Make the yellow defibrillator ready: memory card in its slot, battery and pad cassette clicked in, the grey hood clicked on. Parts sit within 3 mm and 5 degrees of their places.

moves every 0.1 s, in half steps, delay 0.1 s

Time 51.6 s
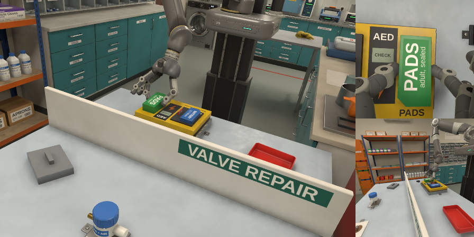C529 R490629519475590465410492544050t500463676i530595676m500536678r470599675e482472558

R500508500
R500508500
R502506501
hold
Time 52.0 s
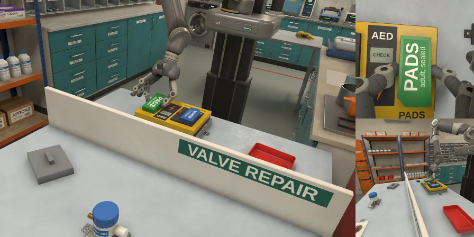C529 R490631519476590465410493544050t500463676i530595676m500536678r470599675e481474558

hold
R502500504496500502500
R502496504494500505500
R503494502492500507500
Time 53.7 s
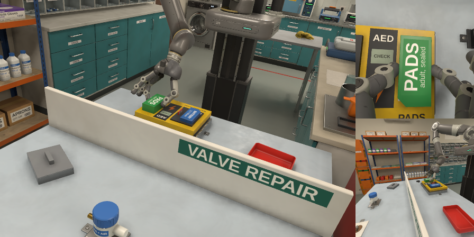C529 R490630520470585457411491544050t500463676i530595676m500536678r470598675e477479565

R500506500r500497501
hold
hold
R500500500
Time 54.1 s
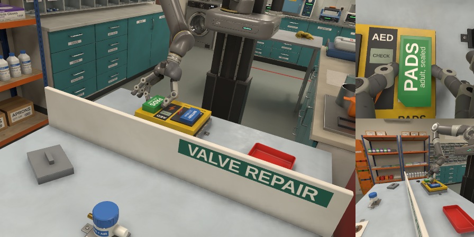C529 R490631520470585457411491544050t500463676i530595676m500536678r470595676e477481565

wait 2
Rt500509498m500485496
Rt500501500m500499500
Rt500498500m500501500
R500496500t500497500m500502500
R501476498t500496500m500503500
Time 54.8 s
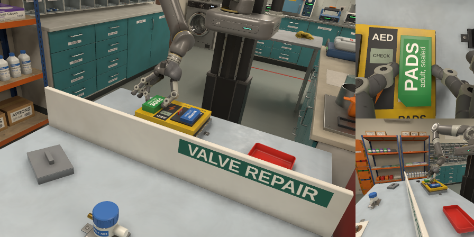C529 R490631520470585457411491544054t500461676i530595676m500538678r470595676e477481565

R506456495502500497500t500496500m500503500
R526466485511500486500i500508496r500508496
R545488474517502478500i500519490r500519490
R540510473516502479500i500520489r500520488
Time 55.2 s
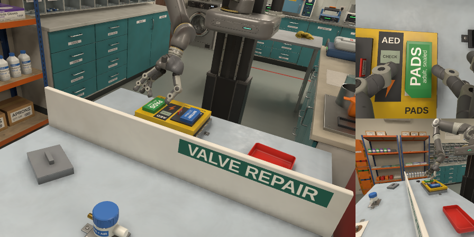C529 R494625518476589461411495544060t500458676i530598674m500541678r470598675e482471562

R525522484510500487500t500499500i500519488r500516489
R511526496505498494500i500512490r500507494
R503524500i500509492r500507494
R501522498
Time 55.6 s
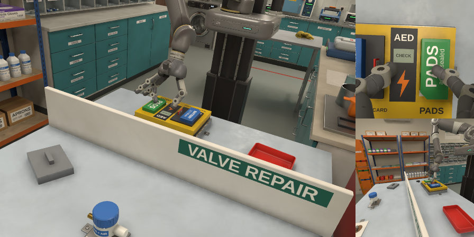C529 R499629515482593467410499544060t500457676i530620661m500540677r470613667e485470553

R503528500
R503526500m500502502
Rm500503504
hold
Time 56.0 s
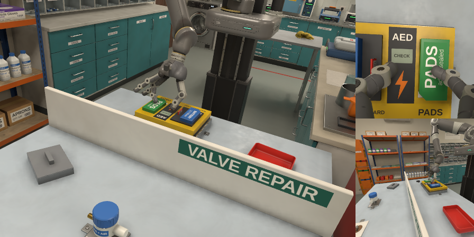C529 R499630515480592467410496544059t500457676i530624657m500540675r470614666e484472551

R504522498497502490500m500504505
Rm500504505
R503518500t500495500m500509506
R501490498t500492500i500501500m500514506
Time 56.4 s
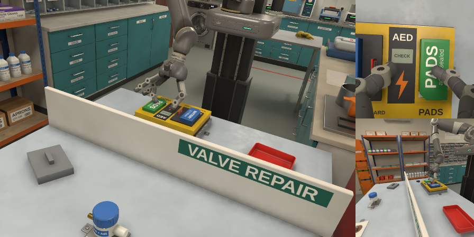C529 R499629515479592468410495544060t500457676i530624657m500540676r470614666e485472550

R494460491496502492500m500516505
R471436468490504500500m500510501
R452428447485504506500m500499498
R436440429482506511500m500495497
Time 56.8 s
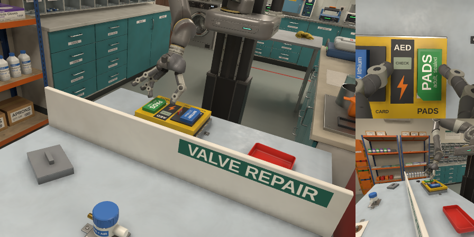C529 R495619510479591464411498546081t500450676i530625657m500555681r470614666e489463554

R426454419482508514500
R424462415481508516500
R426462415482508517500
R427462418482508517500
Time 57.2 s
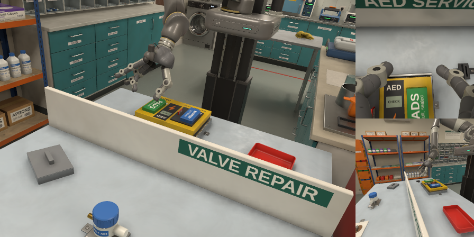C529 R479609492468583454415495552076t500449676i530625657m500549678r470614666e492458555

R426464415484508518500
R425470414486508515500
R423474412490508513500
R423478412493508510500
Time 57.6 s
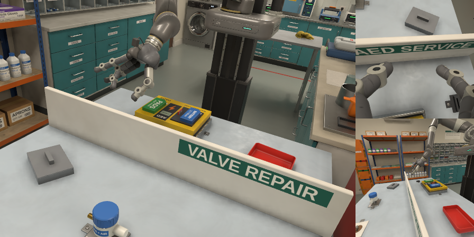C529 R462601473456573448419492558077t500449676i530625657m500549678r470614666e493460550

R423486412496510509500
R420498413498512506500
R422508411502512501500
R420522413504514498500
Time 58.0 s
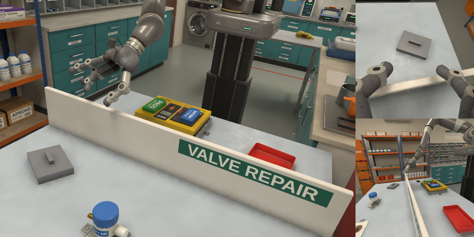C529 R445599453449570450424490564077t500449676i530625657m500549678r470614666e495465538

R422532417504516495500
R434544431502518494500
R445550444500518493500
R454552455500516493500
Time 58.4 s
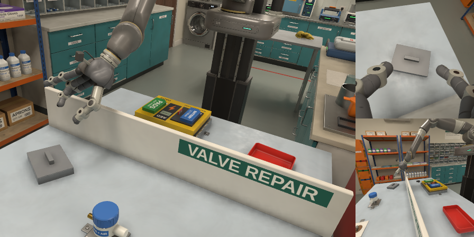C529 R429607436447573458432492572077t500449676i530625657m500549678r470614666e501478519

R461552466500512493500
R469552474498510493500
R471554478496510495500
R473560482498510496500
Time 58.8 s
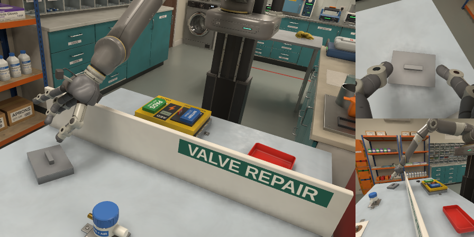C529 R421619429448576461438497578077t500449676i530625657m500549678r470614666e511495502

R480566483500508497500
R488558489498506499500
R494546498
R495526504
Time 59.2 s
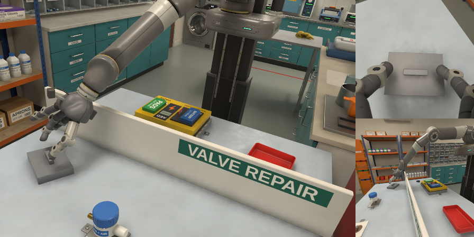C529 R417631426448577463442500581077t500449676i530625657m500549678r470614666e518516495

hold
R501500498
hold
hold
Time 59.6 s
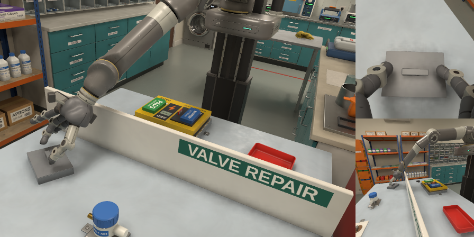C529 R417634426448577463442500582077t500449676i530625657m500549678r470614666e518520495

hold
R499510502t500505500m500495500r500510491
R499520502
R500524503m500495500
R500522503t500505500m500495500
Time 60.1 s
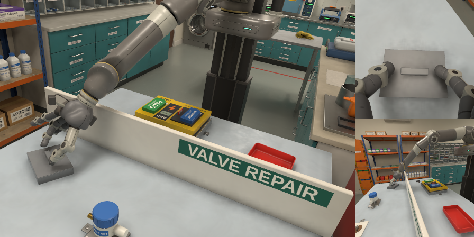C529 R417636426448577463442500582071t500452676i530625657m500546678r470617663e518522495

R500518500t500505500m500495500
R500514500t500505500m500495500
R500508500t500505500m500495500
Rt500505500m500495500
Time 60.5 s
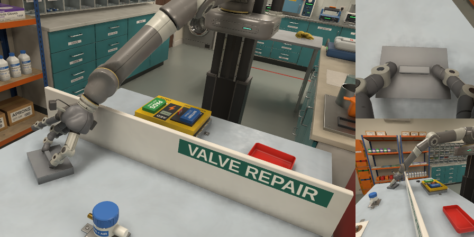C529 R417640426448577463442500582060t500457676i530625657m500540678r470619662e517526496

Rt500505500m500495500
Rt500505500m500499500
Rt500505500
Rt500505500
Rt500505500
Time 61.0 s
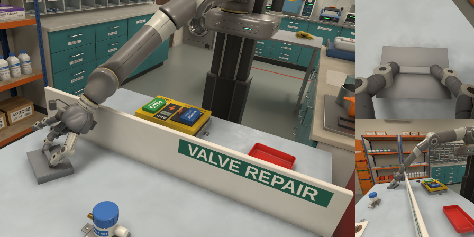C529 R417640426448577463442500582054t500461676i530625657m500539678r470619662e517526496

Rt500501500m500498500
Rt500508498i500498502m500486497r500504497
Rt500515496i500494505m500475493r500501500
Rt500520494i500492506m500468490r500496503
Ri500492506m500470491r500492506
Rt500520495i500492506m500470491r500491506
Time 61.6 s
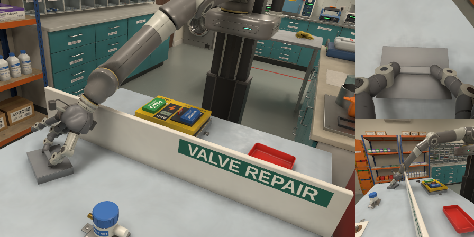C529 R417640426448577463442500582050t500463676i530621660m500536678r470620661e517526496

Ri500492505r500495503
Ri500492505r500499501
Ri500492505
Ri500492505r500503498
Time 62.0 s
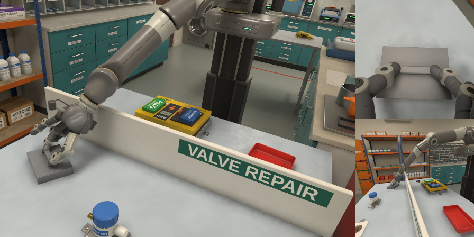C529 R417640426448577463442500582050t500463676i530610668m500536678r470605672e517526496

R502498501i500492505
R502478501i500492504
R504450501502502501500i500493504
R516422499503506500500
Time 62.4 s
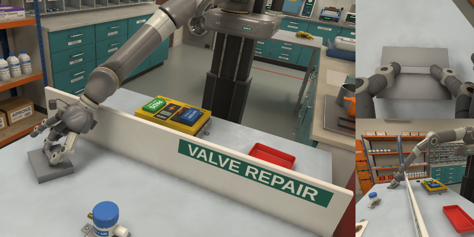C529 R417638426448577463442500582050t500463676i530601673m500536678r470605672e517524496

R532406501503512500500i500496502
R545396504506518499500
R554392508506522499500
R563392512506526499500
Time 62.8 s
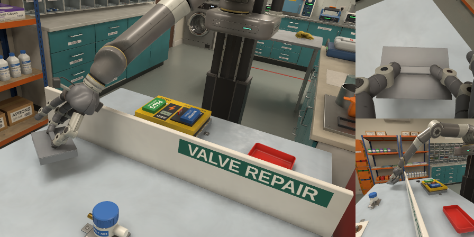C529 R423620427445578469449499586050t500463676i530595676m500536678r470605672e531509489

R570400523506528499500
R579414534504528501500
R586428545503528502500
R591448556502528501500
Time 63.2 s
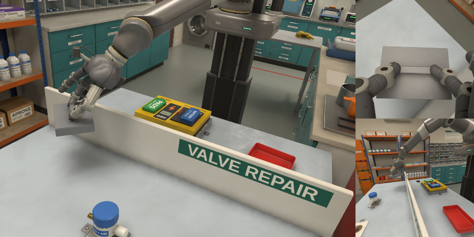C529 R438599432441579481466497594050t500463676i530595676m500536678r470605672e558500484

R594466565500528500500
R594482571499528502500
R595492574499526502500
R595502574499526502500
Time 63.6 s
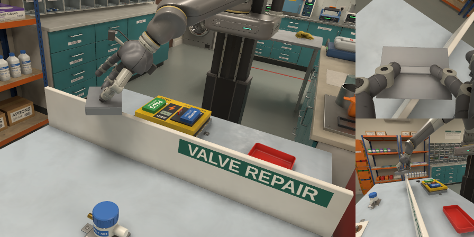C529 R458590446438578493486498599050t500463676i530595676m500536678r470605672e585497486

R594510575499526502500
R592516577500526503500
R592522577500526503500
R591526576502524501500
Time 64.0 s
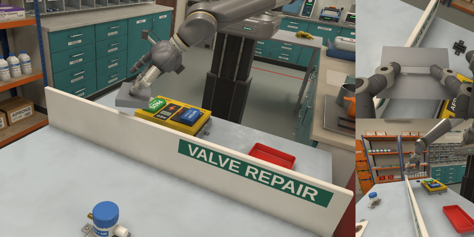C529 R479592463436577503504500600050t500463676i530595676m500536678r470605672e608501493

R590530577500524500500
R588534576500524500500
R589538574503524500500
R589542572503524500500
